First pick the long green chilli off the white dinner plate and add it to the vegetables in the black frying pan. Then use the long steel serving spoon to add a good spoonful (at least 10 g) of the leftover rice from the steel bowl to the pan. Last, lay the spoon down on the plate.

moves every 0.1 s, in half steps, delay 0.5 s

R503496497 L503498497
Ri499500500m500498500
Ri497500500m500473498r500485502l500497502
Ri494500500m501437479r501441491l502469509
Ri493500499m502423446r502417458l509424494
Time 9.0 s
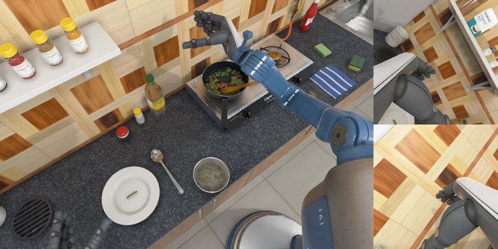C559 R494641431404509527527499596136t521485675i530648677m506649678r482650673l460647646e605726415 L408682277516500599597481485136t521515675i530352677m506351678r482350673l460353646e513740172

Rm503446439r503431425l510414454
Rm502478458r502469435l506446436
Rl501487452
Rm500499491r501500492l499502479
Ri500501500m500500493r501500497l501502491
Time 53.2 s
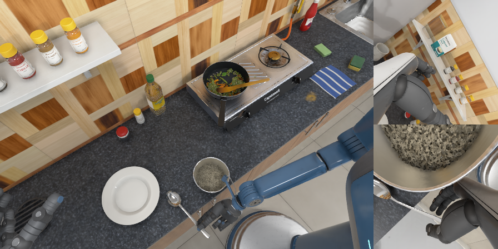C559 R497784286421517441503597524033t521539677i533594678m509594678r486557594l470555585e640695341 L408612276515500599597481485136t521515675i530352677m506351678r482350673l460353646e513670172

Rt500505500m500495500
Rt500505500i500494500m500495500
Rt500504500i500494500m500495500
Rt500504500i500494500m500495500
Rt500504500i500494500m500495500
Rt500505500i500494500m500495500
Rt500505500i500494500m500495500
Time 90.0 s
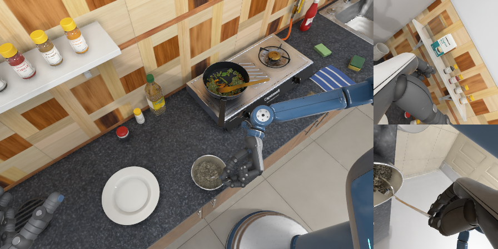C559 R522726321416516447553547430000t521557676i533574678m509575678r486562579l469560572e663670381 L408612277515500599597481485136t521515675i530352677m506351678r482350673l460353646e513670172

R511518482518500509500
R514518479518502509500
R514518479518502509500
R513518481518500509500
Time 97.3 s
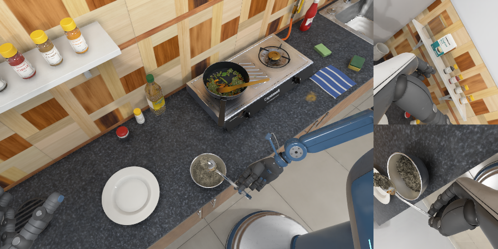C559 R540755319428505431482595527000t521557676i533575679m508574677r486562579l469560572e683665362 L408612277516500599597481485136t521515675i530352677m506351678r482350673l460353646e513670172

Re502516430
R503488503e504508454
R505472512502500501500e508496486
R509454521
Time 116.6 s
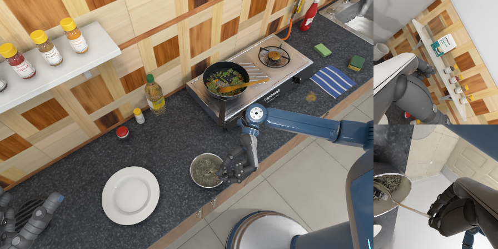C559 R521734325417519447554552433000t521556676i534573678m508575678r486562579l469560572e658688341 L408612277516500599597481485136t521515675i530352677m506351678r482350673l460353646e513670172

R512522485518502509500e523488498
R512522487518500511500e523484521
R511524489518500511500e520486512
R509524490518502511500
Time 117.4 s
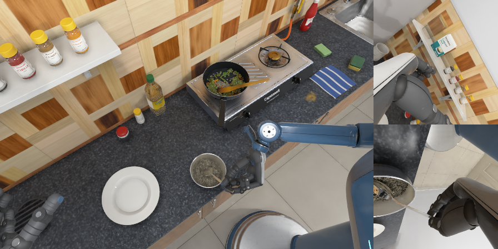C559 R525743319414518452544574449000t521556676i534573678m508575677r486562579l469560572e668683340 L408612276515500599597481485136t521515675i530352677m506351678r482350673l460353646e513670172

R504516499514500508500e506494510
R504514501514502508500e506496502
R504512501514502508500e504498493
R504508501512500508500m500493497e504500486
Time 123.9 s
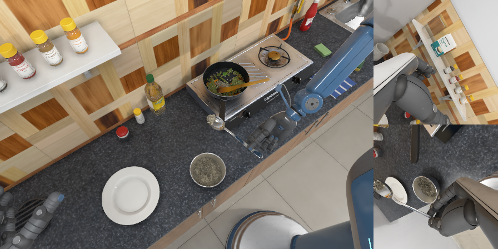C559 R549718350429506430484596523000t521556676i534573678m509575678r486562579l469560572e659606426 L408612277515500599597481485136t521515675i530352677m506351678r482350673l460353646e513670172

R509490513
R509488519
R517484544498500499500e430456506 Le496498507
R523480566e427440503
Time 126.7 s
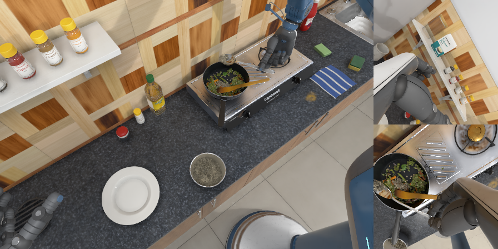C559 R573707446450552431528585544000t521556676i534573678m509575677r486562579l469560572e569553429 L408612277515500599597481485136t521515675i530352677m506351678r482350673l460353646e513670172

R500500500531486477500
R502500501531486477500
R502500501530486479500
R504498501528486481500
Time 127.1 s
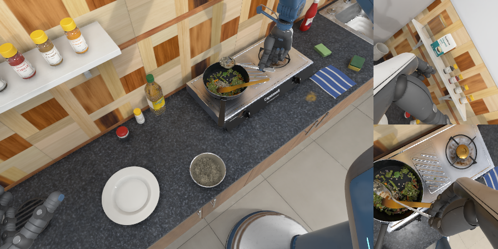C559 R574710449469575442539566564000t521556676i534573678m509575677r486562579l469560572e558544421 L408612277516500599597481485136t521515675i530352677m506351678r482350673l460353646e513670172

R504498501528486481500e571494528
R502498499530486481500e570512531
R499498498530484481500t503522492m500492497e566524532
R499500498530484481500e558536532
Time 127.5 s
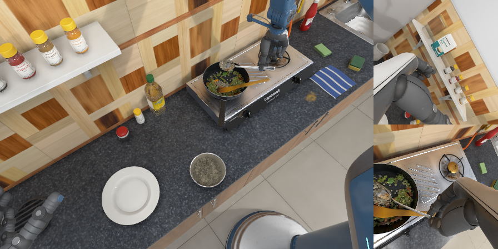C559 R575711451485588456541546579000t521556676i534573678m509575677r486562579l469560572e558539419 L408612277516500599597481485136t521515675i530352677m506351678r482350673l460353646e513670172

R499500498529484483500e551548533
R499498498529484483500e551558534
R499496496529482483500e553566535
R501496496529482485500e555576534
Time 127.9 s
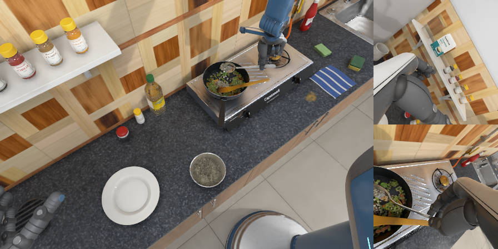C559 R576711453503597475537522590000t521556676i534573678m509575678r486562579l469560572e575536425 L409612277516500599597481485136t521515675i530352677m506351678r482350673l460353646e513670172

R502498494529482485500e556584532
R500498494528482487500t504523491m499491495e555592527
R500496494526484488500e552586522
R502496494522486489500e557584518
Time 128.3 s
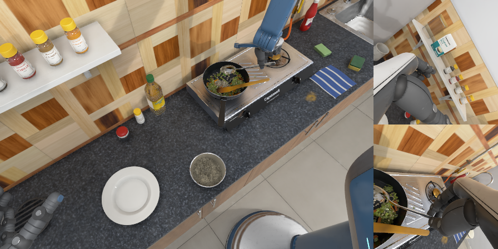C559 R576710455519598498527497596000t521556676i534572677m509575678r486562579l469560572e586544431 L408612277516500599597481485136t521515675i530352677m506351678r482350673l460353646e513670172

R502498494517490492500e557574513
R503498497512492495500e550562507
R503486497509494498500
R503466495e501482498
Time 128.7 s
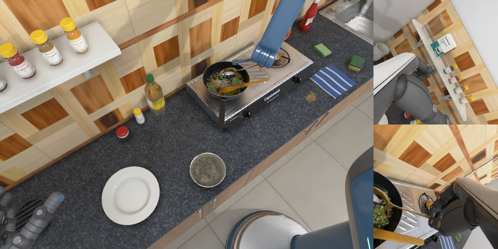C559 R575709457530593521511474596000t521556676i534572677m510576678r486562579l469560572e596559437 L408612277516500599597481485136t521515675i530352677m506351678r482350673l460353646e513670172

Re502482499
R501508496500500500500
R505528497
hold
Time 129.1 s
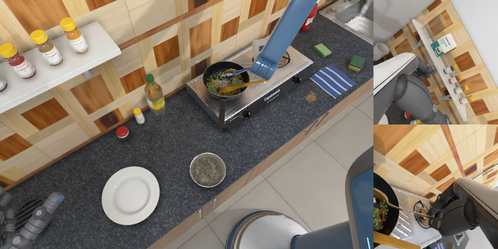C559 R575709457534587535501462593000t521556676i534572677m510576678r486562579l469560572e607573440 L408612277516500599597481485136t521515675i530352677m506351678r482350673l460353646e513670172

R504502499t505523491i495484493m498490495
hold
hold
R503494495495502505500
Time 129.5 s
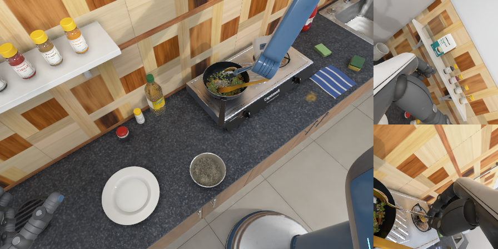C559 R575706457534587537500461592000t521556676i534572677m510576678r486562579l469560572e608573440 L408612277516500599597481485136t521515675i530352677m506351678r482350673l460353646e513670172

R507490498487506509500
R508484502482510514500
R512482503475514516500
R513480506471516517500
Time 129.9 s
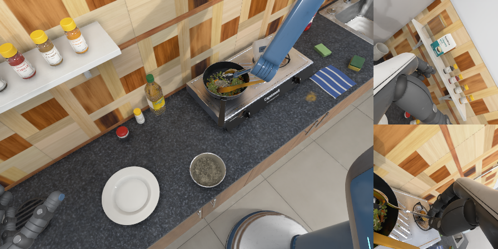C559 R575709458534586537500461592000t521556676i533572677m509576678r486562579l469560572e612577440 L408612277516500599597481485136t521515675i530352677m506351678r482350673l460353646e513670173

R513478506471516517500
R514480504470516519500
R512480501470516519500e502428476
R503478490470516519500e502438478
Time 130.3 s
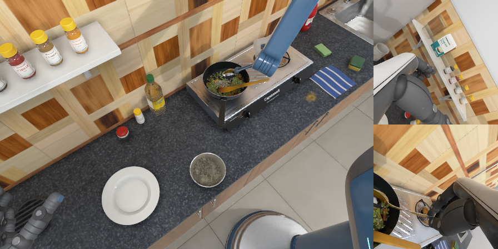C559 R576708457530591529506468595000t521556676i533572677m508576678r486562579l469560572e606566439 L408612277515500599597481485136t521515675i530352677m506351678r482350673l460353646e513670172

R490478475470514519500e503450480
R477478456470512519500
R468478444470512519500
R459478435470512521500
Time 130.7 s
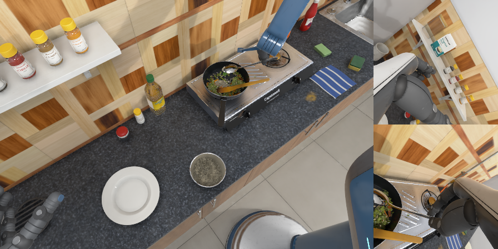C559 R578706457517599502522495597000t521556676i533572678m508576678r486562579l469560572e605542433 L408612277516500599597481485136t521515675i530352677m506351678r482350673l460353646e513670172

R457480428470512521500
R453482421470512521500e498490493
R448486416470510521500e501498498
R445492413472510519500
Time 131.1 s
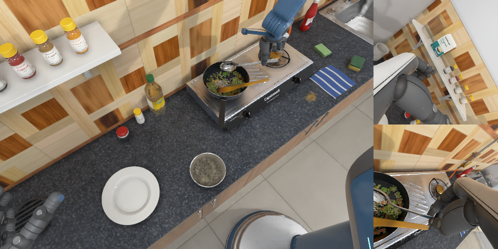C559 R575703451504598481530517594000t521556676i533572678m508575677r486562579l469560572e606534430 L408612277515500599597481485136t521515675i530352677m506351678r482350673l460353646e513670172

R443496410474508518500
R442502408477506515500
R438504407480506513500
R439508405482506514500e506560524
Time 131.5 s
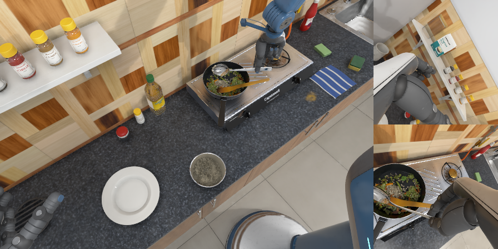C559 R564699435486591461535542584000t521556676i533572678m508575677r486562579l469560572e608529427 L408612277516500599597481485136t521515675i530352677m506351678r482350673l460353646e513670172

R438512407486504513500
R438514407489502511500
R438514409489502511500
R441514413489504509500
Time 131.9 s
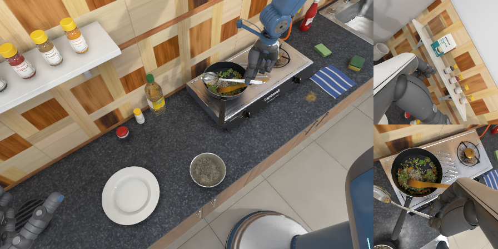C559 R550698416472580447534560572000t521556676i533572678m508575677r486562579l469560572e611533429 L408612277516500599597481485136t521515675i530352677m506351678r482350673l460353646e513670172

R444516416491504510500
R452514431494502509500e521628516
R463512446496502507500e523620508
R469510454497502505500
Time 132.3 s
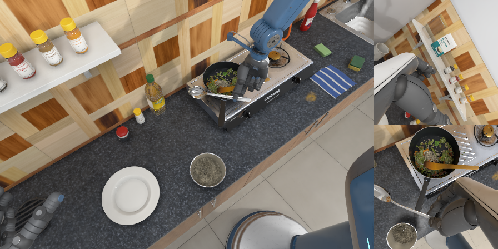C559 R534700394463570439530571563000t521556676i533573678m508575677r486562579l469560572e615552436 L408612277516500599597481485136t521515675i530352677m506351678r482350673l460353646e513670172

R468508456497502505500e540646490
R468510456497502505500e539658479
R468514456497502505500e528652472
R464512451496502507500
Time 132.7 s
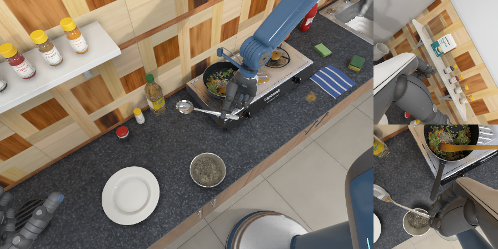C559 R523703379459565436528576559000t521556676i533573678m508574677r486562579l469560572e618572439 L408612277516500599597481485136t521515675i530352677m506351678r482350673l460353646e513670172

R460514448497502505500
R450520439498502506500
R443526429498502508500
R436530421496502507500
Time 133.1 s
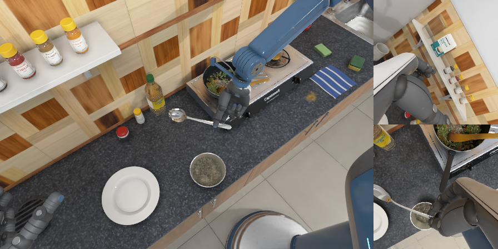C559 R515706370457562435527578556000t521556676i533573678m508574677r486562579l469560572e625599438 L408612277516500599597481485136t521515675i530352677m506351678r482350673l460353646e513670172

R433532418497502505500t505524491m500493496
R431536419497502503500
R430538421499502504500
R432540422499502504500
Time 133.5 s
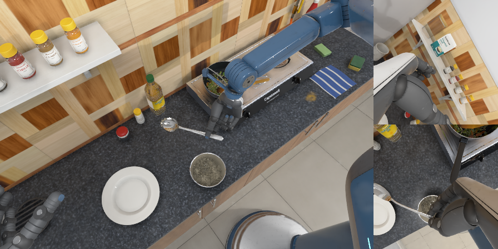C559 R506710360455559433525580554000t521556676i533573678m508574677r486562579l469560572e625627430 L408612277516500599597481485136t521515675i530352677m506351678r482350673l460353646e513670173

R434540424499502504500e428570431
R434540424499502504500e428560431
R433540426501502504500e428556429
R436546429501502504500e432550428
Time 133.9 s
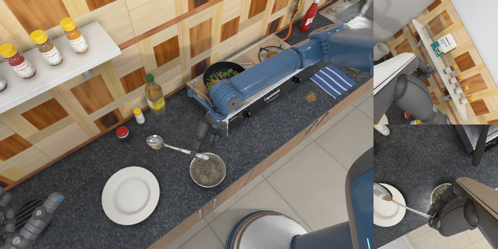C559 R491717343452555432523583551000t521556676i533573678m509574677r486562579l469560572e614653417 L408612277515500599597481485136t521515675i530352677m506351678r482350673l460353646e513670172

R439552434
R447562442499502504500
R455570451
R470578465
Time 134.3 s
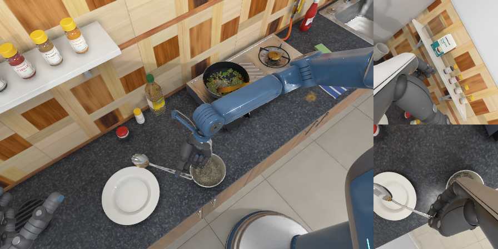C559 R475727326451553431521584549000t521556676i533573678m509574677r486562579l469560572e599669402 L408612277515500599597481485136t521515675i530352677m506351678r482350673l460353646e513670173

R482578481e476518458
R495568495e486510474
R502548501e493508481
R505526503
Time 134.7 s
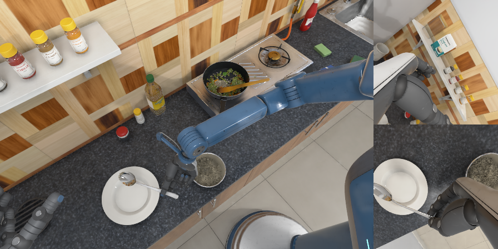C559 R461738311450551430520585549000t521556676i533573678m509574677r486562579l469560572e586679387 L408612277515500599597481485136t521515675i530352677m506351678r482350673l460353646e513670172

R505508505
hold
hold
hold
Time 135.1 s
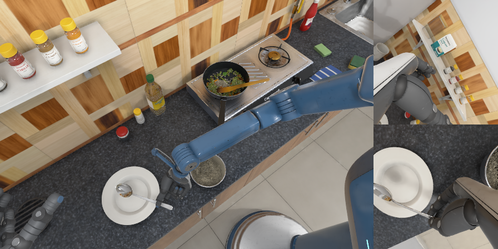C559 R455755305450551430519586548000t522556676i533573678m509574677r486562579l469560572e582683377 L408612276515500599597481485136t521515675i530352677m506351678r482350673l460353646e513670172

hold
hold
R502496501
hold
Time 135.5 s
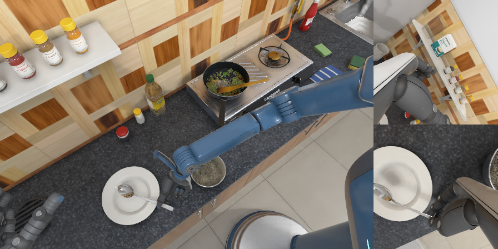C559 R455758306449551431519585548000t522556676i533573678m509574677r486562579l469560572e582684376 L408612277515500599597481485136t521515675i530352677m506351678r482350673l460353646e513670172

hold
hold
R502502501504500499500
R502508501509500496500
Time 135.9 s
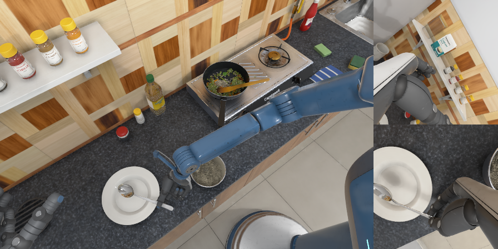C559 R455758306449551431520585549000t522556676i533573678m509574677r486562579l469560572e582684376 L408612277516500599597481485136t521515675i530352677m506351678r482350673l460353646e513670172

R502512499514500493500
R502514499517500492500m499494497
R502512499517500492500
R502512499517500492500
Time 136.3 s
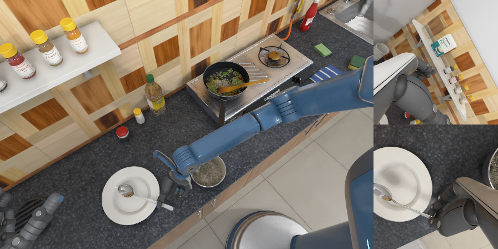C559 R455758306449552431520585549000t522556676i533573678m509574677r486562579l469560572e582684377 L408612277516500599597481485136t521515675i530352677m506351678r482350673l460353646e513670172

R502516499515500492500
R502518499514500493500
R500518500512500495500
R502520499e479498486
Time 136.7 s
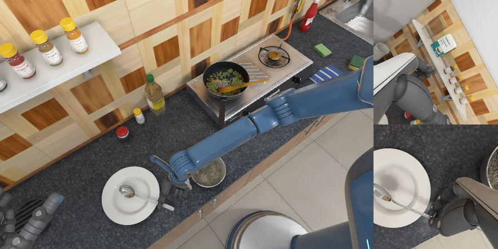C559 R456762306452561437524578557000t521556676i533573678m508574677r486562579l469560572e579684374 L408612277515500599597481485136t521515675i530352677m506351678r482350673l460353646e513670172

R504514499
Rt504518493i497487494m500495498
R504496501502500501500t501506498i499495498m500498499
R502496501t500499500i500501500m500501500
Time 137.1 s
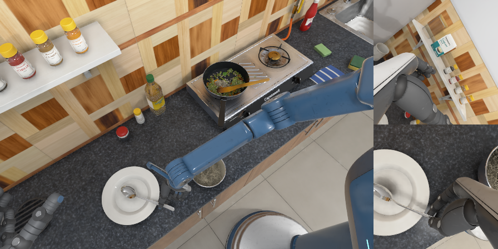C559 R456767307457571444528570566000t521556676i533573678m508575677r486562579l469560572e573685369 L408612276515500599597481485136t521515675i530352677m506351678r482350673l460353646e513670172

hold
Ri499500500
Rt500499500i499500500m500501500
Rt500497500i499502499m500503500
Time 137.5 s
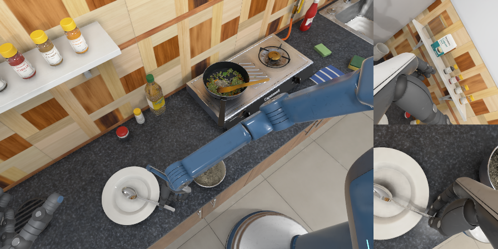C559 R456769307457571444529569566000t522556676i534573678m508575677r486562579l469560572e572684369 L408612276515500599597481485136t521515675i530352677m506351678r482350673l460353646e513670172

Rt500493500i500506498m500507500r500498503l501498503
Rt500491500i500511499m500508501r500496505l500498505
Rt500494500i501511500r500497509l501497508
Rt500499500i501505501m501503501r500500506
